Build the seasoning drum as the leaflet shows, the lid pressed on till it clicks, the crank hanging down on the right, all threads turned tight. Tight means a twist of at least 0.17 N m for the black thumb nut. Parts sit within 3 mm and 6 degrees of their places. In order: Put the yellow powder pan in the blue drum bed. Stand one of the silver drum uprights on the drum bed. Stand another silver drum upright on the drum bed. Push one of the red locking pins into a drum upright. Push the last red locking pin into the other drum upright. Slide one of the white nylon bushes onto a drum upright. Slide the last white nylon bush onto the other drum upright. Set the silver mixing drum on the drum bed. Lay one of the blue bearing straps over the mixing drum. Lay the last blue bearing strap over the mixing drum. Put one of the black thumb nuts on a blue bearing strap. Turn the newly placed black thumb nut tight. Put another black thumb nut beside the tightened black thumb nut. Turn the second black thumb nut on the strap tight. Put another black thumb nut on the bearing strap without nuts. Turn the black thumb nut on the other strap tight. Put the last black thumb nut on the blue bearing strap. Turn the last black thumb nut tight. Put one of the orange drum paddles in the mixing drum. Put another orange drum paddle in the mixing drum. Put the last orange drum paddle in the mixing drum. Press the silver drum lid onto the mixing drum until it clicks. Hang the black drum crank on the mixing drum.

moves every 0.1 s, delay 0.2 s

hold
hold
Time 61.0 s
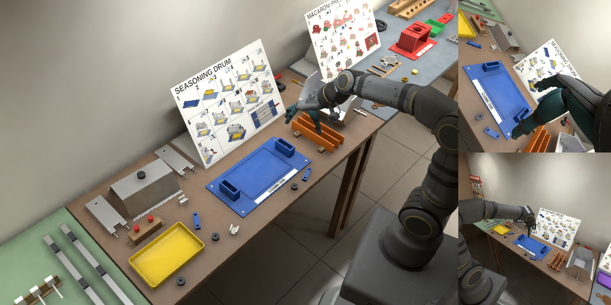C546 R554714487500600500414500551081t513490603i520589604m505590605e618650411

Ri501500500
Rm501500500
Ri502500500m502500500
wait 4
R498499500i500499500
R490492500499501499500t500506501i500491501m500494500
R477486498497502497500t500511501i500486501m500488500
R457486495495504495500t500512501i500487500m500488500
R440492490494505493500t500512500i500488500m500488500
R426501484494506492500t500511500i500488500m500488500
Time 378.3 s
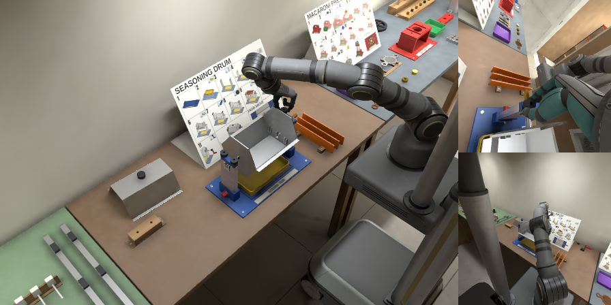C546 R545728521501600500600499510010t513523604i513553605m506537553e592678490

R500500501500499500500t501503499i500497499
R500500501500497501500t500501500i500499500
R500501501500490501500t500499500i500500499
R500500501499481501500t500498500i500501500
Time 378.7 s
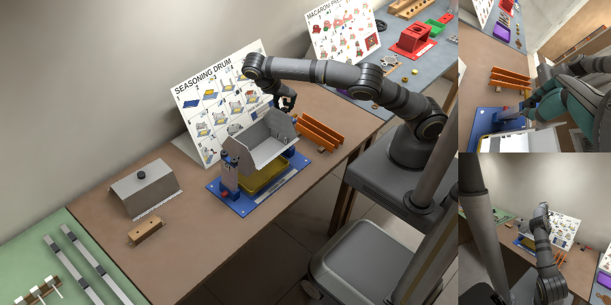C546 R545728521501600500600499510011t513523604i513554606m506537553e592678490

R500500501499466501500t500498500i500501500
R501499501500449500500t500497500i500502500
R501499501500434500500i500503499
R501499501501425500500
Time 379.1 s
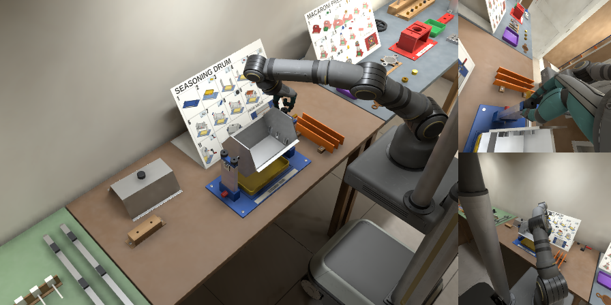C546 R544728521500600500597500526014t512521604i512557606m506537553e594675488

R501499501501421500500i500503500m500499503
R501499500501419500500m500500505
R500499500501419500500m500500505
R500500499500419500500m499500505
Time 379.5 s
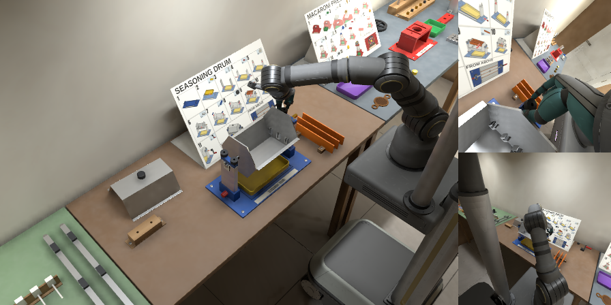C546 R544728521500600500556501583017t512519604i512559605m506537554e607664483

R500500499500419500500m499499504
R501500499500419501500
R501499499500425501500m500500502
R502499500500436501500
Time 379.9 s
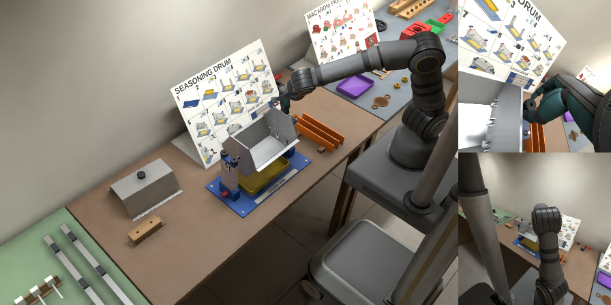C546 R544728521501600499474501597017t512519604i512561605m505536560e626653489

R501499501500447501500
R500499502500454502500
R500498503500457502500
R500499503500458501500
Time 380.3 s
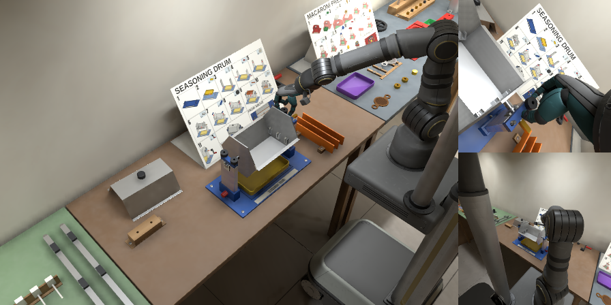C546 R545729520502600500416502554017t512519604i512561605m505536562e638650496

R500498503500458501500
R499498502500456501500
R498498501500447502500
R498498500499435502500e451512494
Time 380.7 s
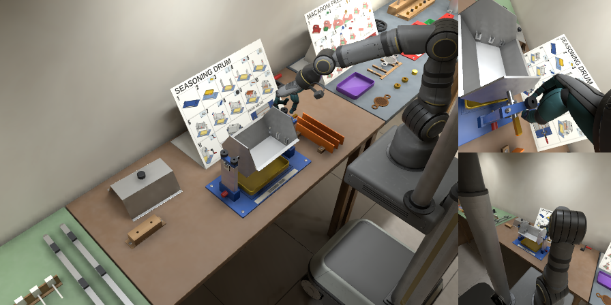C546 R545729521502600500401502513017t512519604i512561605m505536562e638650497

R497498500499426502500
R497498500499421502500
R499498500499419502500
R500500500498419501500
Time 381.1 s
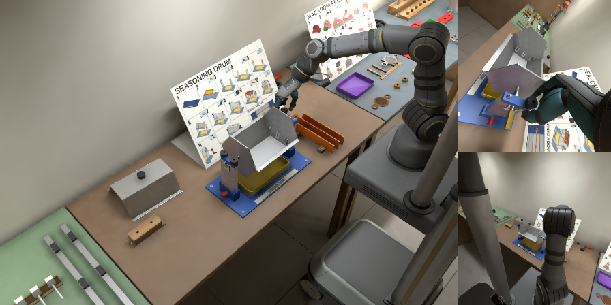C546 R545728521502600501411502454017t512519604i512561605m505536562e627653495

R501501500498419500500e443542519
R502501501499419499500
R502501501499419499500
R502501501500421498500e468536519
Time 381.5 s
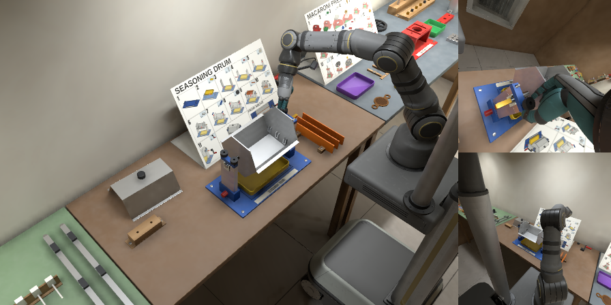C546 R544728521499600501476501403017t512519604i512561605m505536562e608662500

R501500501500434498500
R501500502500451499500e489517516
R501499502499465499500e498511520
R501499501500477500500e502506522
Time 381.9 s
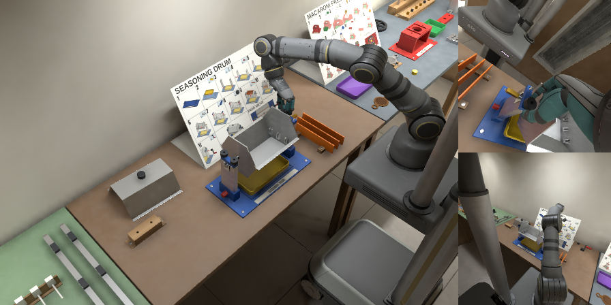C546 R544728521500600500556500417017t512519604i512561605m505536562e596674505

R500498501500486501500
R500498501
hold
hold
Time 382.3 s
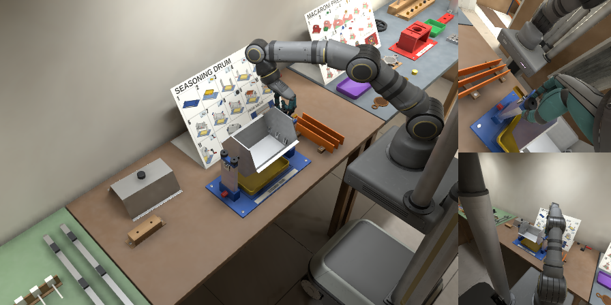C546 R545728521500600500579500439017t512519604i512561605m505536562e596677511

hold
hold
hold
hold
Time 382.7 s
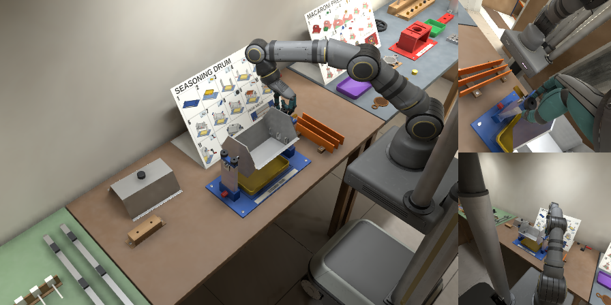C546 R544728521499600500580500441017t512519604i512561605m505536562e596677511

R502499500
hold
hold
hold
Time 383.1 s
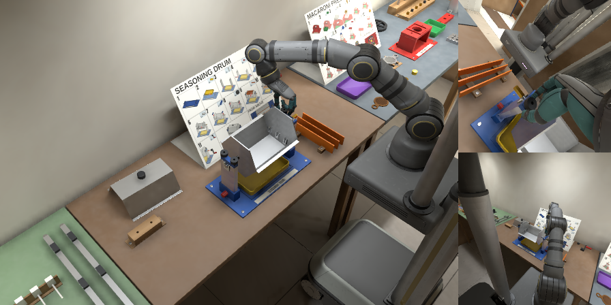C546 R544728521499600500580500441017t512519604i512561605m505536562e596677511

hold
R500500501500502499500t500502500i500497500
R500500501500506499500t500505500i500495500
R500500501500514499500i500495500
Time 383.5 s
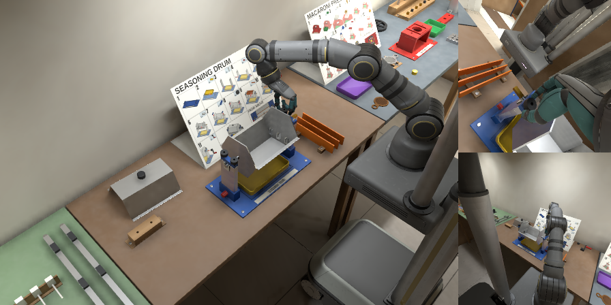C546 R545728521499600500580500440017t512519604i512561605m505536562e597676511

R500499501500525500500t500504500i500495500
R501499501500542500500t500501500i500495500
R501499501500559500500t500499500
R501499501500571500500t501504499i501495499
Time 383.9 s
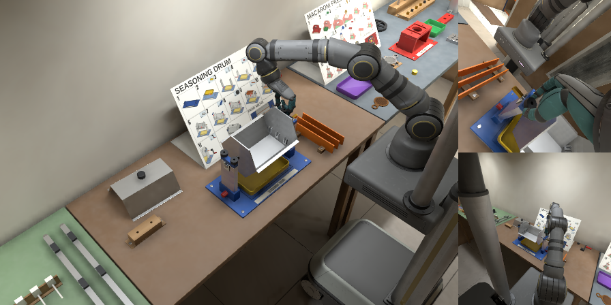C546 R544728521500600500573500432011t512523604i513556605m505536562e597676512

R500499501500578500500t502510498i502491497m500500498
R500499501500580500500t502515496i502487496m500500497
R500499501500581501500
R501499502500581501500i501487496m500500497
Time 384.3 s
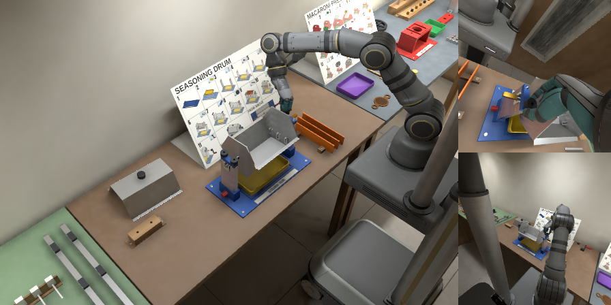C546 R545728521501600501516501401010t512523604i513554606m505536561e606667513

R501499502500581501500
R502499502500581501500m500500497
R501499502500579501500
R501499502500570501500
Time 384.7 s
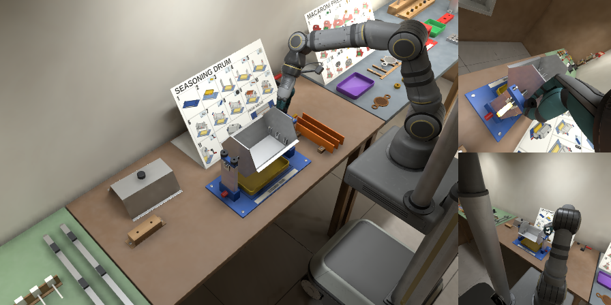C546 R544728521501600501436501423009t513524604i513554605m505537558e623655506

R501499502500559501500m500500498
R500499501500551501500
R500499500501546501500
R499499500501545501500m500501498
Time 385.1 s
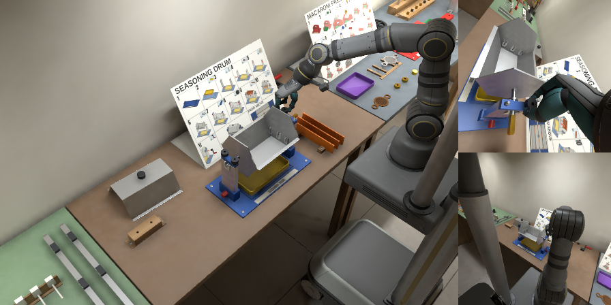C546 R545728521502600500400502491009t512524604i513554605m505537555e636651498

R499499500501544501500
R499499500501545501500
R499499501501552500500
R499499501502562500500
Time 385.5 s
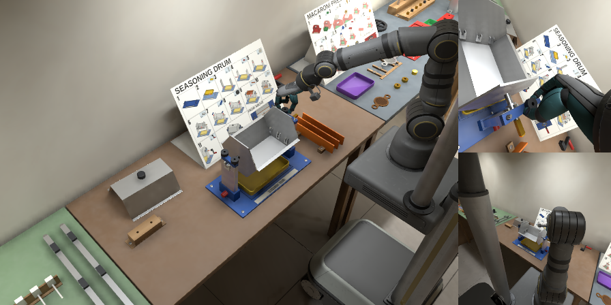C546 R545728521501600499408502539009t512524604i513554605m505537553e639650496

R499499502502571500500
R499499502503577500500
R499499502503579500500e440519498
R500499502503580499500
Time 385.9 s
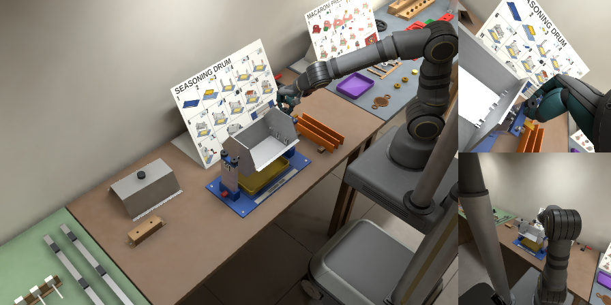C546 R545728520501600497445503584009t512524604i513554605m505538553e634651495

R500499501502581498500
R501499500502581498500
R501499500501581498500
R501499500501580499500
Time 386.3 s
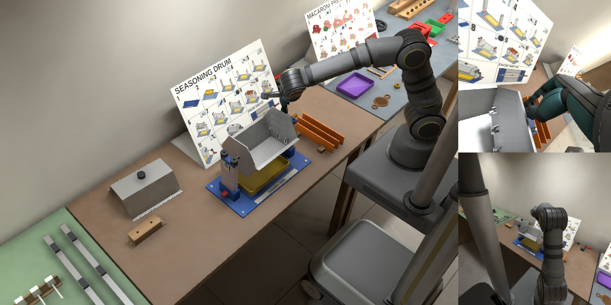C546 R544728521499600499526501597009t512524604i513554605m505538553e616657495

R501499500500572499500
R501499501500560499500
R501499501500541499500
R501499501500523499500
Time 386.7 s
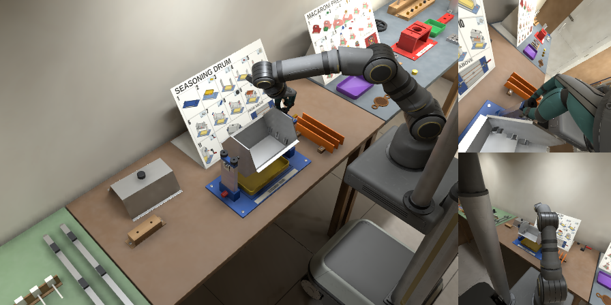C546 R544728521499600500590501544009t512524604i513554605m505538553e600669498

hold
hold
hold
hold
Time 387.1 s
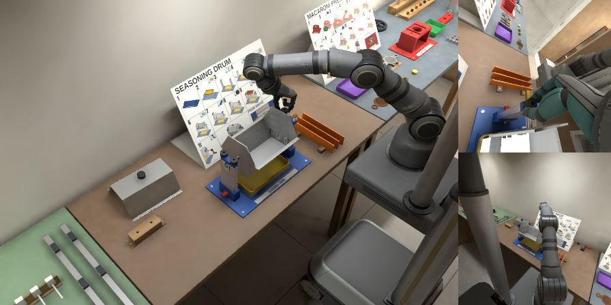C546 R545728521500600500599500511009t512524604i513554605m505538553e595675501

R501498500500498500500t502512497i502487496
R501498500499494501500t501505499i501494499
R501498499499486501500t500499500i500501500
R501498500500475501500
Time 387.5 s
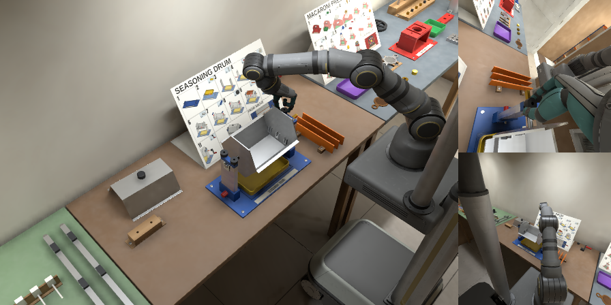C546 R545728521501600500599499510009t513524604i513554605m505538553e595675501

R501499500500458500500t499499500i500502500
R501499501500441500500t499498500i500502500
R501499501500429500500t499496500i500504500
R501499501500422500500t500495500i500504500m500499504
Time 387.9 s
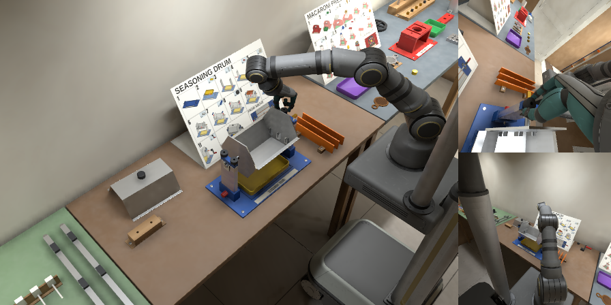C546 R545728521500600500595500531012t513522604i513556606m505538553e598672499

R501499500501420500500t500497500m500498506
R500499500501419500500t500499500m500499507
R500499500501419501500m500500505
R501499500500419501500m500500502
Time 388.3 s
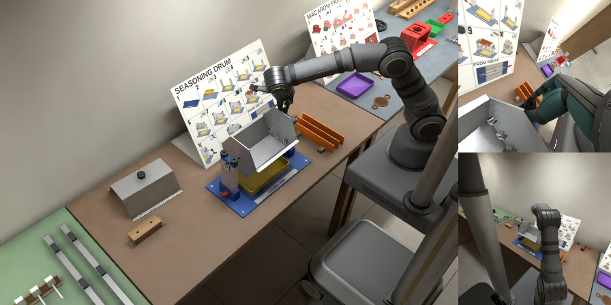C546 R545728521500600499547501588018t512518604i513560606m505536556e611660495

R502499500500419501500m500500502
R502499499500421500500
R502499500500431501500
R501498501500442502500m500501501
